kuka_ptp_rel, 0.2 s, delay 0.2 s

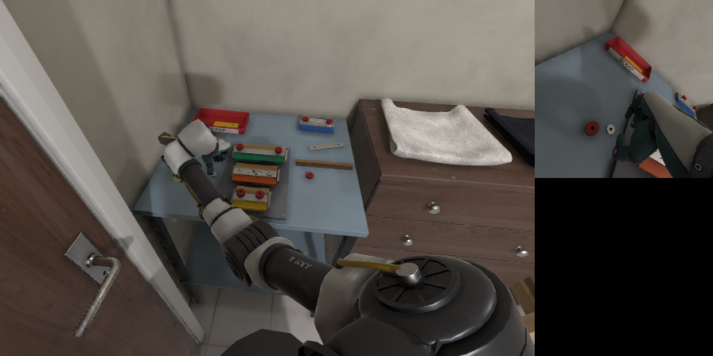R joints 44 1 61 -25 -76 45, 642 -314 40, 0 0 -100, 70 -72 0, 19, tips 17 23 107, 17 71 107, 6 43 74, -10 40 66, -22 39 60. Torso joints 358. Base. Head -39 44. Camera 71 -55 611, 53 -45 -72, -63 -77 2

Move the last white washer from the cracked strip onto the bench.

PTP_REL {A1 -4.75, A2 4.44, A3 9.71, A4 4.66, A5 -4.40, A6 -2.47}
GRIP(18.9)
